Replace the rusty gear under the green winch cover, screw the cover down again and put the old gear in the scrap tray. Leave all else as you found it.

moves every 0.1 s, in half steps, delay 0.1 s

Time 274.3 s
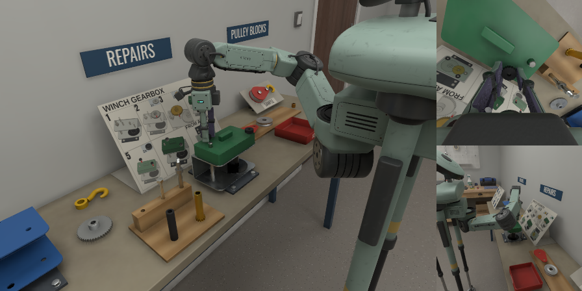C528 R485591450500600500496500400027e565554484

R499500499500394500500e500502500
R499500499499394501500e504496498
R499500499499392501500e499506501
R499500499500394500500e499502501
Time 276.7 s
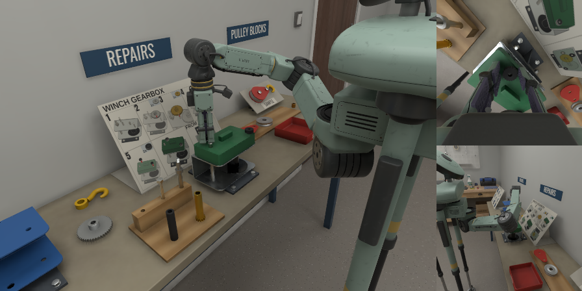C528 R485591450500600500498500600036e564557485

R500500500500602500500
R500498500500604500500
R500498500499604501500e511480491
R500500500499604501500e507492495
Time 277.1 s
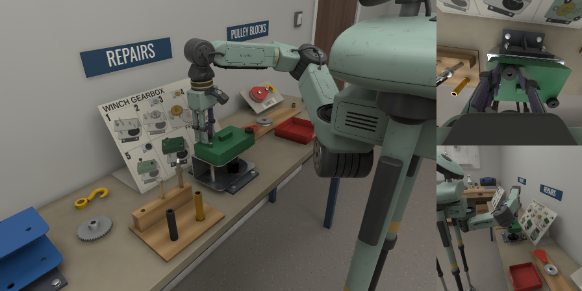C528 R485591450500600500566499575036e568547481

R500502500500606500500e501502501
R500500500500604500500e499504501
R500500500500604500500e501498499
R501500501500606500500e503494497
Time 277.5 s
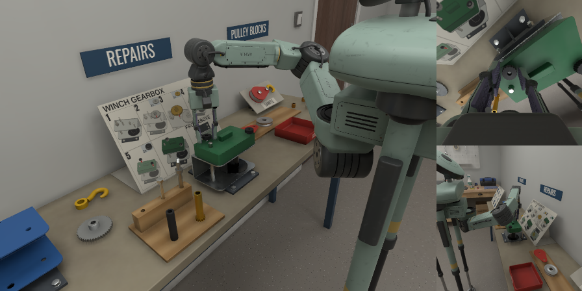C528 R485591450500600500600500510036e568547481

R500500500500604500500e503492497
R500500500500604500500e499504501
R500500500500604500500e500502500
R500500500501604501500e499502501
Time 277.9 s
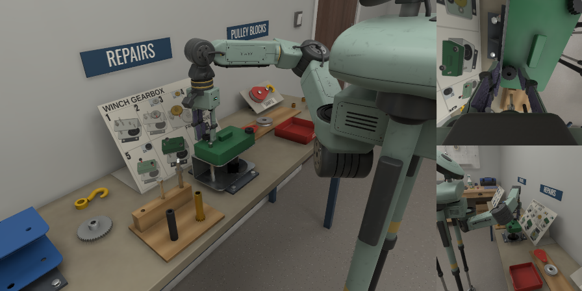C528 R485591450500600500578500438036e569546480

R500500500501604501500e499502501
R499500499500604500500e500498500
R500500500500604500500e499504501
R500500500500606500500e500500500
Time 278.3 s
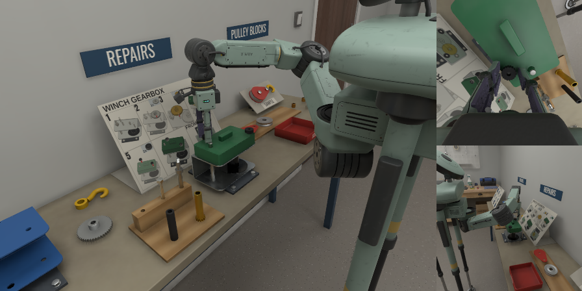C528 R485591450500600500515500401036e569546480

R500500500500604500500e500502500
R500500500500606500500e499504501
R500500500500600500487e499502501
R500500500500564500500
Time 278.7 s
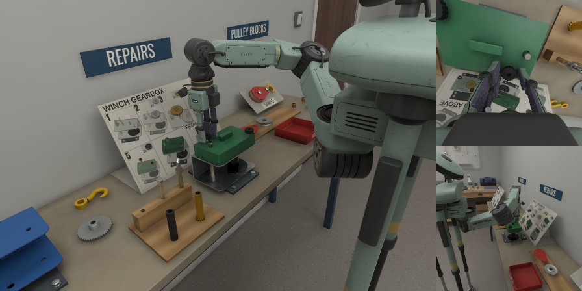C528 R485591450500600500450500413036e568546480

R500500500500522500500
R500500500500464500500
R500500500500420500500
R500500500500398500500
